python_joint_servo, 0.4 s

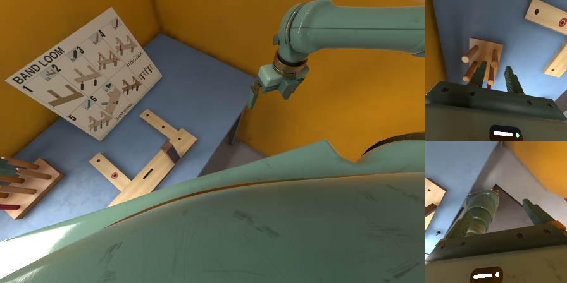R joints 82 68 -90 130 112 -102 94, 351 -259 229, -2 0 -100, 1 -100 0, 110. L joints 12 58 2 95 104 -129 -2, 392 530 167, -1 0 -100, -78 -62 1, 40. Torso joints 413. Base. Camera 110 4 629, 37 -13 -92, -30 -95 2
right.servo_j([1.434, 1.180, -1.566, 2.271, 1.956, -1.773, 1.637])
right.gripper.move(0.110)
left.servo_j([0.213, 1.007, 0.037, 1.665, 1.819, -2.253, -0.027])
left.gripper.move(0.040)
torso.move(0.413)
base.move(0.000, 0.000, 0.000)

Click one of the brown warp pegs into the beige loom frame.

left.servo_j([0.210, 0.976, 0.037, 1.644, 1.755, -2.227, -0.054])
base.move(0.000, 0.000, 0.001)
